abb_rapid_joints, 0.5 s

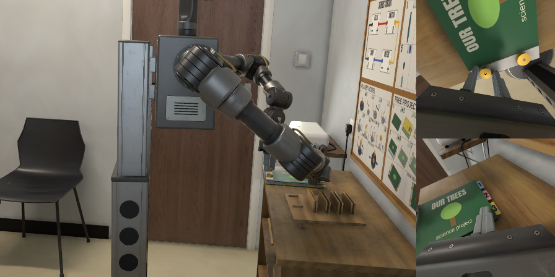R joints 51 7 -83 73 -14 -17 -124, 577 152 32, 41 75 -51, 88 -48 0, 0. L joints 87 41 -118 116 -64 -15 -65, 419 288 38, 0 0 -100, -73 -69 0, 32. Torso joints 773. Base. Camera -36 -1546 544, 11 97 -21, 99 -10 5
T_ROB_R: MoveAbsJ [51.0,6.7,-83.2,73.4,-14.5,-17.4,-123.7], vmax, fine, tool0;
T_ROB_R: g_MoveTo 0.0;
T_ROB_L: MoveAbsJ [87.2,41.5,-118.2,116.3,-63.6,-14.8,-64.7], vmax, fine, tool0;
T_ROB_L: g_MoveTo 32.2;
Set_torso [772.7];
Set_base [0.0,0.0,0.0];

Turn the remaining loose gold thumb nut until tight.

T_ROB_R: MoveAbsJ [51.0,6.4,-83.4,72.5,-15.2,-17.4,-123.4], vmax, fine, tool0;
T_ROB_L: MoveAbsJ [84.5,42.4,-113.4,115.7,-67.0,-15.0,1.9], vmax, fine, tool0;
Set_torso [771.1];
Set_base [-0.1,0.0,0.0];
